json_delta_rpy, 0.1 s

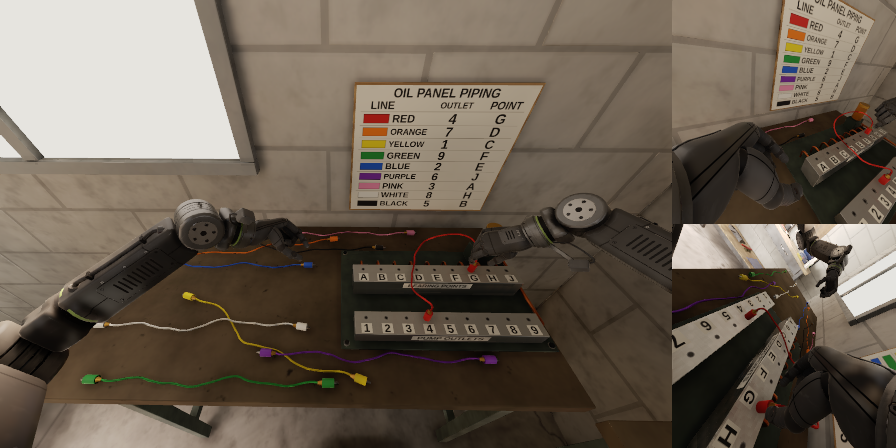R 505 -347 118, 23 0 -97, 7 100 2, 17, tips 13 19 104, 13 60 105, 6 36 61, -8 34 55, -18 33 49. L 488 74 180, -25 -70 -67, -97 22 12, 17, tips 12 -18 104, 13 -60 106, 5 -37 63, -8 -34 55, -18 -33 50. Base. Head 0 42. Camera 137 -1 572, 74 0 -67, 0 -100 0

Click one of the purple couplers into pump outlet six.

{"right": {"position": {"x": -3.7, "y": 5.2, "z": 8.1}, "rotation": {"roll": 1.2, "pitch": 2.2, "yaw": -5.7}, "index": {"index_x": -0.4, "index_y": -1.2, "index_z": 0.3}}, "left": {"position": {"x": -6.3, "y": -23.8, "z": 0.6}, "rotation": {"roll": -0.2, "pitch": -0.4, "yaw": 0.3}}}
